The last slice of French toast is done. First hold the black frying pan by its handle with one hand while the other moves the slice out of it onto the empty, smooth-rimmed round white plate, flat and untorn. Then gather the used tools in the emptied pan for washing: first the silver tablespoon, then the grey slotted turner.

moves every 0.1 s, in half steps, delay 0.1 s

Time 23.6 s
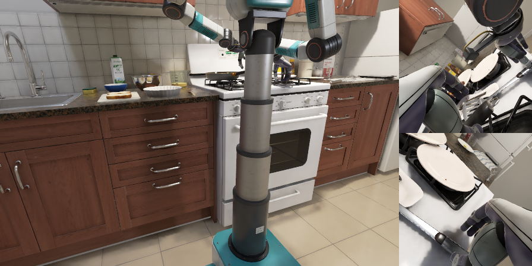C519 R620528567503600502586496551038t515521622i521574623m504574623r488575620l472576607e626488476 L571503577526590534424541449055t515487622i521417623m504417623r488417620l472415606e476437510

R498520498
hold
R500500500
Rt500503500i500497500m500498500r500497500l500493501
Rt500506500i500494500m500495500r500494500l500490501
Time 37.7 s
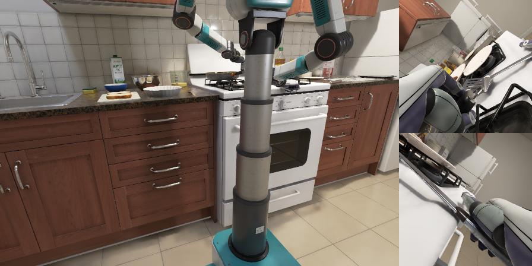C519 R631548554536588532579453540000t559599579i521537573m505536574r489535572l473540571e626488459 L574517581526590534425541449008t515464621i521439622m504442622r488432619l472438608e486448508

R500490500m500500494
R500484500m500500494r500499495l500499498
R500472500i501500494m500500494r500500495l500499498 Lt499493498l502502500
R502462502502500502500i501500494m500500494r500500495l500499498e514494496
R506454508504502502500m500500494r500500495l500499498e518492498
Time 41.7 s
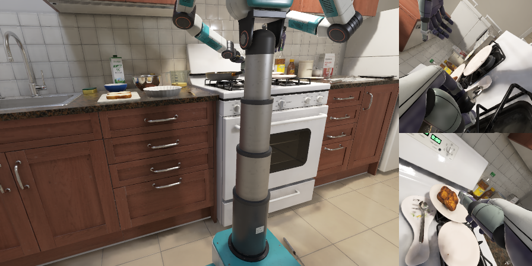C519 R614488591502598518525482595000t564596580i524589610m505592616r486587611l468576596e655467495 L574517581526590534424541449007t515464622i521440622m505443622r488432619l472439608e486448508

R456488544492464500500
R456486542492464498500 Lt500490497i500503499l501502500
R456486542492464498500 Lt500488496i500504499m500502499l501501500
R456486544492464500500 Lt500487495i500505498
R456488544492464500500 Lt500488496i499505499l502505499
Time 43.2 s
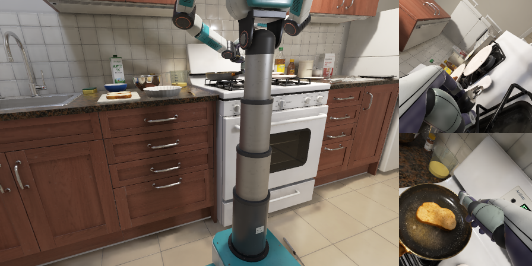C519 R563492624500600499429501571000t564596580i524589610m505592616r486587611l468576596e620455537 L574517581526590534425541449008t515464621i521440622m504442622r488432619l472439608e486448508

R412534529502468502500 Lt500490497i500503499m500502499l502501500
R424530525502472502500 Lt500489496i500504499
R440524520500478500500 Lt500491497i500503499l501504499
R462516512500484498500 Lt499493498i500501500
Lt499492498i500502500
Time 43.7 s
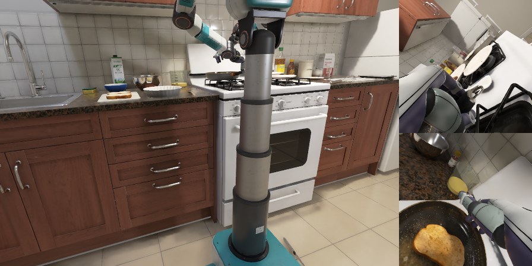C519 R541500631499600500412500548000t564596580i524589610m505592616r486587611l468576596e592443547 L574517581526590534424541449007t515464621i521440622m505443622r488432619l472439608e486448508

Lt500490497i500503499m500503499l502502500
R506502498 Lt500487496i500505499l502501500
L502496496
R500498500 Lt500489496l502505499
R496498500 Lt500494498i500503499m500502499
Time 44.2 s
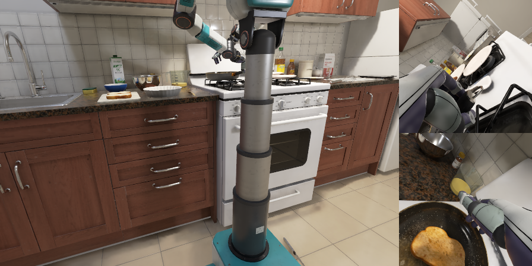C519 R540502631500600500411500545000t564596580i524589610m505592616r486587611l468576596e587439548 L575517581526590534424541449007t515463621i521439622m504443622r488432619l472439608e486448508

hold
L500498500t500491497i500503499l502502500
Rt502498501i500501501 Lt500489496
Rt511480513i500504505m500502501r500495500l500499500
Rt506449532i500510509m501506504r501479498l501493500 Lt499490497l501504499
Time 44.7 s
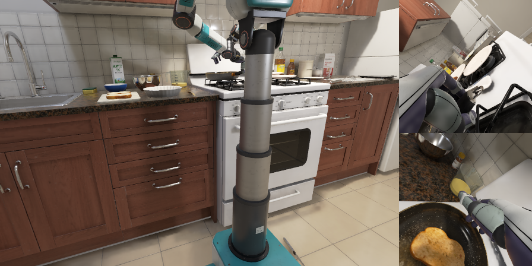C519 R539502632500600500411500545000t566594581i524590611m505593616r486587611l468576596e587439548 L574517581526590534424541449007t515464621i521440622m504443622r488432619l472439608e486448509

Rt480423541i500512508m501510506r503459486l506474496 Lt499491497m500503499l501505499
Rt446416529i500510504m501510505r504456475l511463486 Ll501504499
Rt450443513r505467472l511466477 Ll502502500
Rt468469500r503486485
R502498498t485488497r500496492l507495490
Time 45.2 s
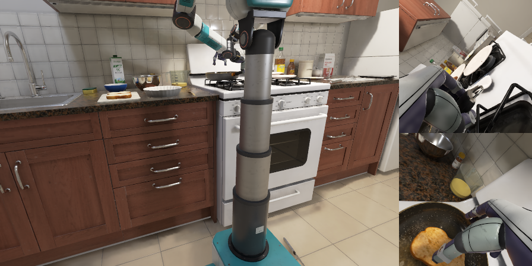C519 R539502632500600500411500545091t525498625i524604619m506605622r491535585l478536579e587439548 L574517582526590534424541449007t515464621i521441622m504443622r488432619l472439608e486448508

Rt493494498r500498494l503499495 Ll501505499
R502498500t495497498l501499497 L502498498t500490496m500504498
R502498502r500499498l501499498e510512500 Lt500489496i499503499e498498504
R502496500r500499499e514520498 L502496498l502503499
Re516528498 Ll502502500e490500508
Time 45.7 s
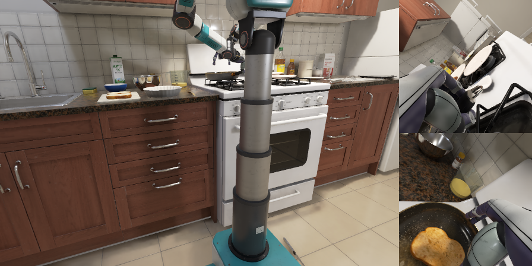C519 R539501632500600500411500545093t515490622i524604619m506605623r491532579l481532571e588440548 L574517582526590534424541449006t515463621i521441622m504443622r488432619l471439608e485448509

Re514530500 Li500502500e490500510
Re514536500 Le488504512
Re514536502 L500496500i500503499l502505499e486504512
Re514536502 Li500505499l502505499e488502512
Re512534504 Le488502512
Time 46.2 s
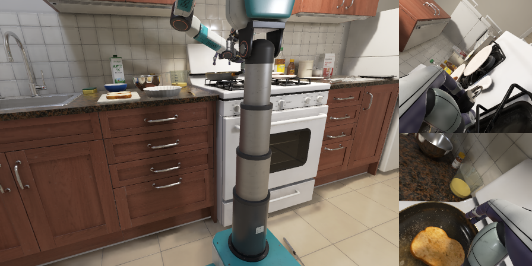C519 R539502632500600500411500545093t515490622i524604619m506605623r491532579l482532571e593451549 L574517582526590534424541449006t515463621i521440622m504443622r488432619l471439608e482450512

Re510534504 Ll503503499e488502512
Re510532504 Le490502512
Re508528504 Ll502502500e492500510
Re506524504 L500498498l502501500e494500508
R500500500e504520504 Lt500491497i500503499e494500506
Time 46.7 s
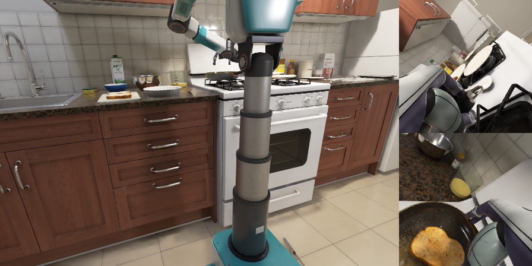C519 R539501632500600500411500545093t515490622i524604619m506605623r491532579l482532571e595458550 L574517582526590534424541449007t515464621i521440622m504444622r488432619l472439608e479451514

Re502514502 Lt500493498i500502500m500502499l502504499
R500500498 L500498500l501505499
Lt500491497i500503499
Lt500489496i500504499m500503498l501501500
R500500500 L500500498t501487495
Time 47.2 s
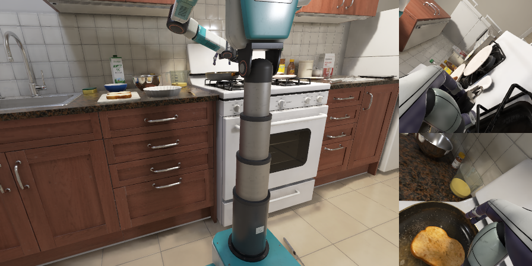C519 R540501631500600500411500545093t515490622i524604619m506605623r491532579l482532571e595461550 L574517581526590534424541449008t515464621i521440622m504443622r488432619l471440608e479452515

R498502502 L498500500m500504498l502502500
R496500500 Lt500489496l502504499
R498502498502500500500t500502500i500499500m500498500 Lt500490497l502505499
R498522498508500498500t500505500i500495501m500494500
R496550498514502494500t500505500 Ll502503500
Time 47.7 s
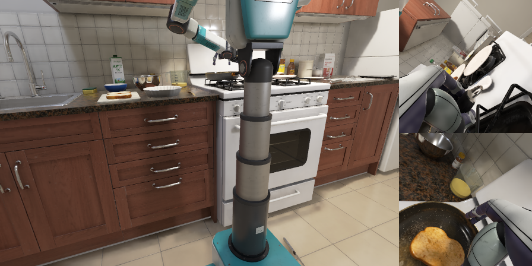C519 R539502632500600500411500545093t515491622i524604619m506605623r491532579l482532571e595461550 L574517581526590534424541449006t515463621i521440622m504443621r488432619l472439608e479452515

R496564496516502492500t500504500i500497501
R496562496516502492500t500503500i500497501m500497500
R496550496512502492500t500501500i500499501m500499500 Lt500489496l502505499
R496538496510502494500
R498520498t500499500m500501500
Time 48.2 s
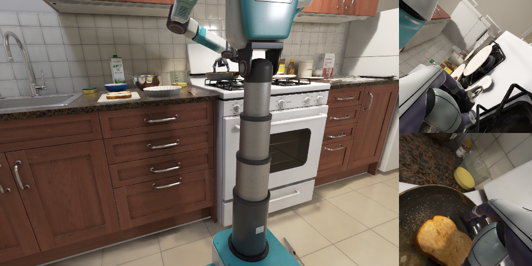C519 R538516632507599513411500547086t515497622i524598621m506598623r491532579l482532571e597471546 L574517581526590534424541449006t515464621i521440622m504444621r488432619l472439608e478452515

Ll502503499
R500498500
hold
Ll502501500
R500504500496500502500
R502510502490500506500
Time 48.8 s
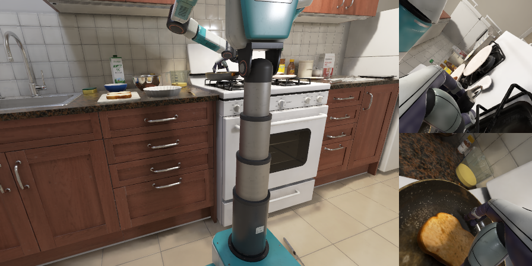C519 R538519632508599515412500547088t515496622i524598621m506599623r491532579l482532571e596472545 L574517581526590534424541449006t515463621i521440622m504444621r488432619l472438608e479452515

R502516502486500508500 Lt500492498i500502500l501503500
R500516500486500508500 Lt500490497i499503499
R500512500488500506500 Li499504499l501504499
R500510500490500506500 L500498500t500489496l502505499
R502504500
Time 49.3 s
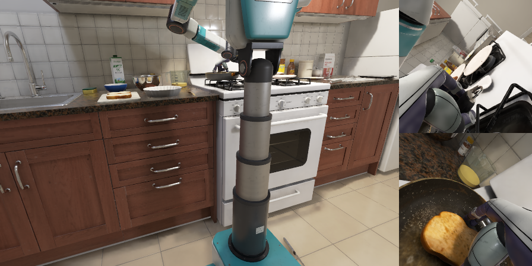C519 R538523632502600504412500547088t515496622i524598621m506599623r491532579l482532571e591468547 L574517581526590534424541449007t515464621i521440622m504443621r488432619l472439608e478452515

Ll502502500
L500498498500498500500
hold
Rt500503500i500497501m500496500 Ll501505499
Rt500506500i500494501m500492500
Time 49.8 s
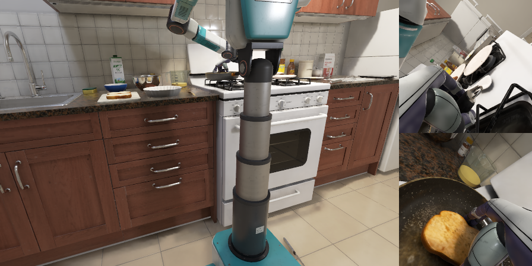C519 R538524632500600502412500547088t515496622i524598621m506599623r491532579l482532571e590467547 L574517581526590535425541449006t515463621i520440622m504444621r488432619l472439608e479453515

Rt500510500i500491502m500490500
Rt500511500i500490501m500489500 Ll502503500
Rt500510500i500492501m500495500
Rt500503500m500495500
Rt500501500 Lm501505498l501505499
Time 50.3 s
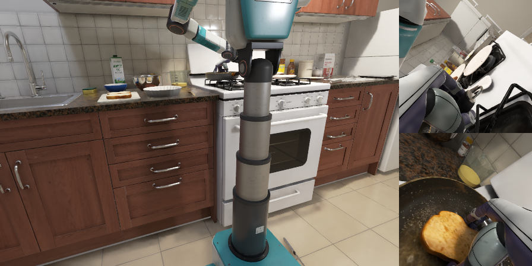C519 R538524632501600502412500547064t515508622i524586623m506587623r491532579l482532571e590467548 L574517581526590535425541449006t515464621i520440622m504444621r488432619l472439608e479453515

Rt500501500
Rt500503500
Ri500498500m500498500r500499498l501500500 L498498500m500504498l502503499
Rt500504500i500497500m500497500r500499496l501500497
Rt500504500i500497500m500497500l501499497 Ll502502500
Rt500504500i500497500m500497500r500499496l501499496 Ll502501500
R500500500t500504500m500497500r500499496l501500497
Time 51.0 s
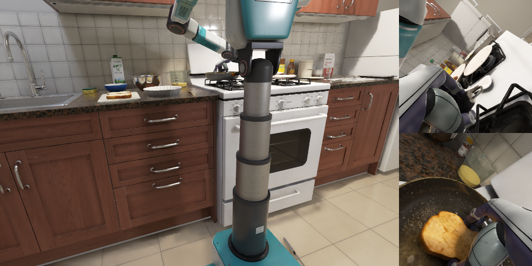C519 R538524632501600502412500547058t515510622i524583623m506583623r491531575l482531567e590467547 L574517581526590535425541449006t515464621i520440622m504444621r488432619l472439608e478453515

Rr500499496l501500497 Ll501505499
Ri500498500r500499496l501500499
Rm500498500r500500498
Rr501500500l501500502 Ll502503500
Ri500498500r500500501
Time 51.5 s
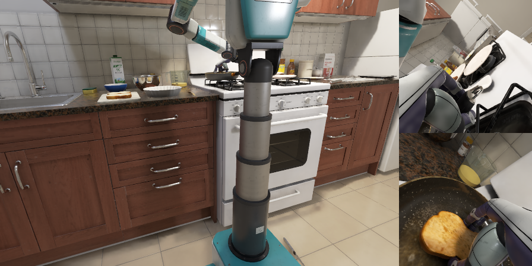C519 R538524632501600502412500547054t515512622i524581623m506581623r492530572l482531565e590466547 L574517581526590535425541449006t515464621i520440622m504444621r488432619l471439608e479453515

R500500500r500500501l500501503 L500498498
R498500500r500501501 Ll502505499
R498494500m500498500r500501501l500501502 L498496498
R498486498l500501502
R500480498r500500501 Ll502503499
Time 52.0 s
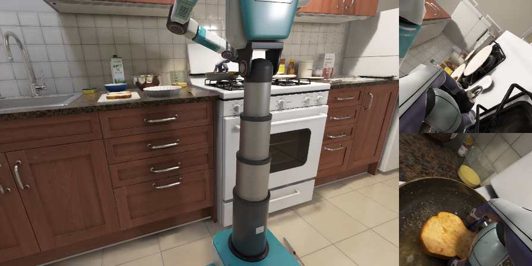C519 R538523632501600502412500547053t515512622i524580623m506580623r492531575l482532567e590466548 L574517581526590535425541449006t515464621i520440622m504444621r488432619l471440608e478452515

R504482498i500498500
R502482500
R500480500l501500501 Ll502501500
R500478500 L500498500
R500482498t500501500
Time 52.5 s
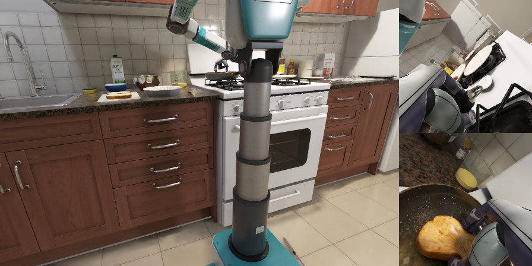C519 R538518632501600502412499547052t515513622i524579623m506579623r492531576l482532568e592466548 L574517581526590535425541449006t515463621i520440622m504444621r488432619l472439608e478452515

R500488498i500502500m500502500r499500502l500501502 Ll501504499
Rt500498500i500505500m500505500
Ri500505500
Rl500500501 Ll502501500
hold
hold
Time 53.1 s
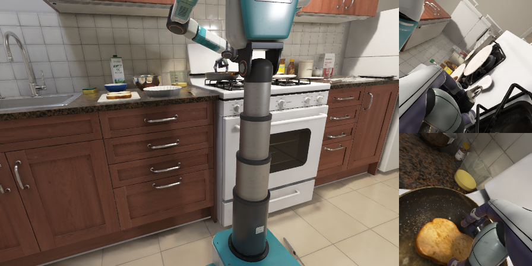C519 R538516632500600502412500547057t515511622i524584623m506584623r491531578l482532570e592466548 L574517581526590535425541449006t515463621i520440622m504444621r488432619l472439608e478452515

Lt500491497i500501500l501503500
R498498498 Lt501493498i501500500m500503499
Li501501500l501504499
L500498498t501491497i500504499l501505499
Lt500489496i500505499m500504498l501504499
Lt500488496l501501500
Rt500497500i500503500m500503500
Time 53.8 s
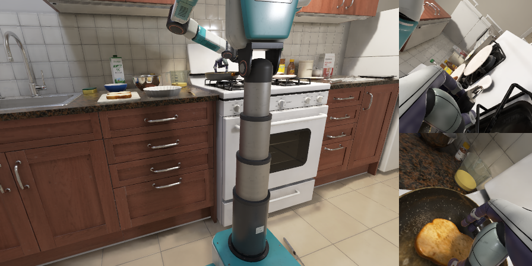C519 R538516632500600502412500547058t515511622i524584623m506584623r491531578l481532570e592466548 L574517581526590535425541449007t515464621i521440622m504444622r488432619l472439608e478453515

Rt500493500i500506500m500507500
Rt500491500i500509499m500510500 Li499504499l501504499
Rt500489500i500510498m500511500 Lt500493498i499501500m500503499
Lt500491497i499502499m500503498l502503500
Lt501489496i500503499l502501500
Lt501488496i500504499m500504498
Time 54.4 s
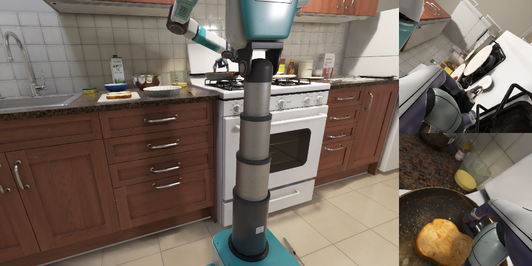C519 R538516632500600502412499547082t515499622i524596622m506596623r491531578l481532570e592466548 L574517581526590535425541449007t515464621i521439622m504444622r488432619l471439608e478453515

Ll501505499
R500508498
R502526498498500500500 Lt500490496
R502536496 Lt500489496l502503499
R500534498498500502500 Ll502502500
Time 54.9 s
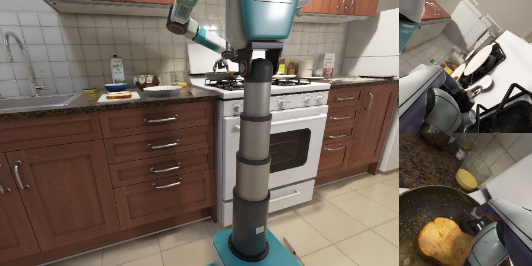C519 R538520631500600501412500547085t515498622i524597621m506597623r491531578l481532570e591466548 L574517581525590535425541449006t515463621i521440622m504444621r488432619l471439608e478453514

R502526500
R504510500
Lm501505497l502505499
hold
hold
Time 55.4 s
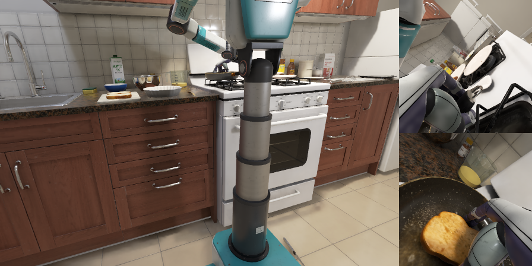C519 R538524631500600500412500547085t516497622i524597621m506597623r491531579l481532570e589466548 L574517581526590535425541449006t515463621i521440622m504444621r488432619l472439608e479453514

R500500498 Lm500504498l502503499
R498498498t499502500i500498501m500499500
R498498498t499505500i500495501m500495500
Rt500509500i500492502m500492500 Lt500490496l502501500
Rt500511500i500490501m500490500
